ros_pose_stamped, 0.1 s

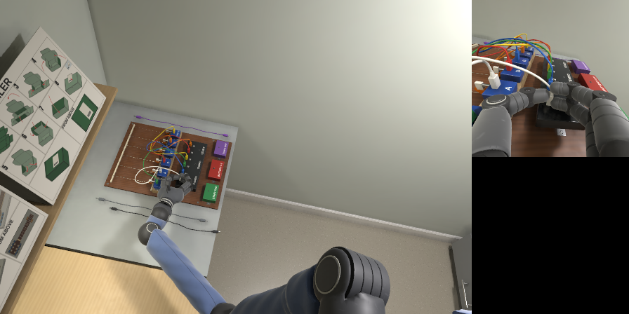R 595 -794 62, -10 -93 -34, -99 5 16, 0, tips 0 -12 160, 15 8 159, -15 11 162. Base. Camera 391 41 1557, -1 -56 -83, -98 -16 12
pose: {position: {x: 0.5952, y: -0.7941, z: 0.0622}, orientation: {x: 0.597, y: -0.561, z: 0.347, w: 0.457}}
gripper: {position: 0.0000}
thumb: {thumb_x: 0.0000, thumb_y: -0.0124, thumb_z: 0.1596}
index: {index_x: 0.0152, index_y: 0.0081, index_z: 0.1585}
middle: {middle_x: -0.0152, middle_y: 0.0112, middle_z: 0.1620}
base: {forward: 0.0000, left: 0.0000, turn_left: 0.000}

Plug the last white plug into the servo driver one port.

pose: {position: {x: 0.5943, y: -0.7923, z: 0.0513}, orientation: {x: 0.598, y: -0.563, z: 0.345, w: 0.455}}
thumb: {thumb_x: 0.0000, thumb_y: 0.0063, thumb_z: 0.1468}
index: {index_x: 0.0152, index_y: -0.0047, index_z: 0.1521}
middle: {middle_x: -0.0152, middle_y: -0.0054, middle_z: 0.1516}
base: {forward: 0.0000, left: -0.0001, turn_left: 0.000}
